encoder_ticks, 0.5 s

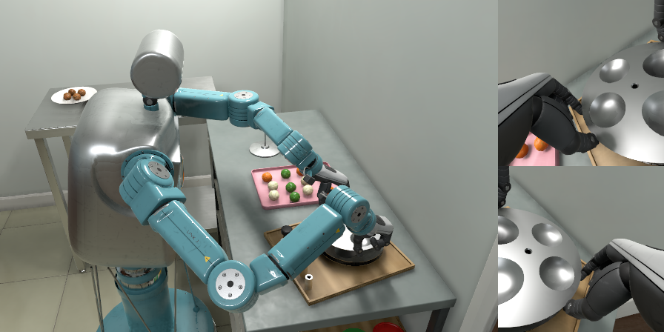R joints 63 53 -30 93 65 -77 14, 610 -345 67, -1 12 -99, 98 18 1, 22, tips 14 21 124, 15 73 125, 6 43 75. L joints 104 -19 -89 58 52 -83 91, 582 -171 68, 4 -11 -99, -99 -16 -2, 21, tips 14 -21 124, 15 -72 125, 6 -43 74. Torso joints 195. Base. Camera 211 -1045 793, 13 83 -54, 99 -16 -2
2770,2655,1710,3111,2784,1168,2203,22,14,21,124,15,73,125,6,43,75,3229,1834,1030,2713,2638,1107,3083,21,14,-21,124,15,-72,125,6,-43,74,195,0,0,2048

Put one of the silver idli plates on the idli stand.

2858,2570,1661,3269,2704,1021,2440,21,17,21,125,15,72,125,6,43,75,3286,2080,1071,3053,2692,1032,3108,21,16,-22,124,15,-72,125,6,-43,74,194,0,0,2048
